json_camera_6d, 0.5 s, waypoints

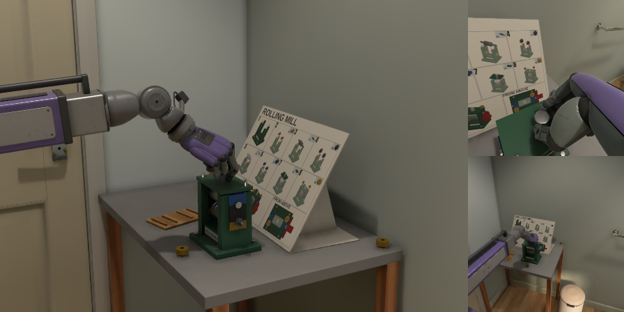R -22 37 1409, 20 73 65, 92 10 -39, 17, tips 14 28 122, 23 60 122, 5 60 123, -8 28 65, -17 31 56. Base. Camera 555, -1 -97 -25
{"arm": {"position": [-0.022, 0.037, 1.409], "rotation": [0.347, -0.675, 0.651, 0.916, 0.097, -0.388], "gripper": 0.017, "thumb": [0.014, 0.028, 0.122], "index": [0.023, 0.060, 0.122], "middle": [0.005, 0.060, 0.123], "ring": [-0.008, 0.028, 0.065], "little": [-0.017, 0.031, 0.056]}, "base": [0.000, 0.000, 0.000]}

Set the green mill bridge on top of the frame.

{"arm": {"position": [-0.022, 0.039, 1.409], "rotation": [0.348, -0.675, 0.651, 0.916, 0.097, -0.389], "gripper": 0.002, "thumb": [0.020, 0.054, 0.112], "index": [0.021, 0.050, 0.119], "middle": [0.006, 0.048, 0.118], "ring": [-0.008, 0.028, 0.064], "little": [-0.017, 0.031, 0.057]}, "base": [0.000, 0.000, 0.000]}
